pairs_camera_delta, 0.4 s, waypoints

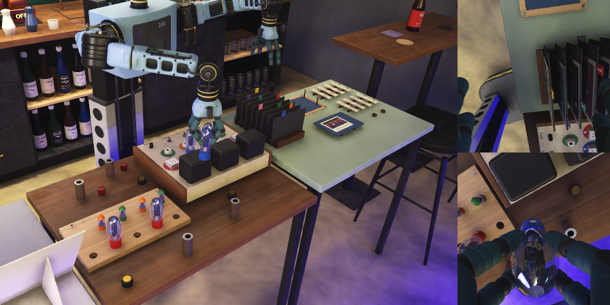R -69 -44 1326, -6 84 54, 97 -6 22, 15, tips 20 -14 129, 19 17 130, -19 18 130, -19 -17 130. L 152 -401 1842, -7 84 54, 54 49 -69, 112, tips 19 66 131, 19 -66 131, -19 -66 131, -19 66 131. Base. Camera 952, 7 -84 -54

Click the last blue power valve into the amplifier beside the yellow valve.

R: position x=+50 y=-98 z=+68 rotation rx=+0.8 ry=-9.5 rz=-5.9 grip=-15 thumb thumb_x=-3 thumb_y=+35 thumb_z=-25 index index_x=+0 index_y=-51 index_z=-51 middle middle_x=+0 middle_y=-51 middle_z=-50 ring ring_x=+0 ring_y=+51 ring_z=-49 | L: position x=+0 y=+0 z=+0 rotation rx=-0.1 ry=+0.0 rz=+0.0 | base forward=+0 left=+0 turn_left=+0.0
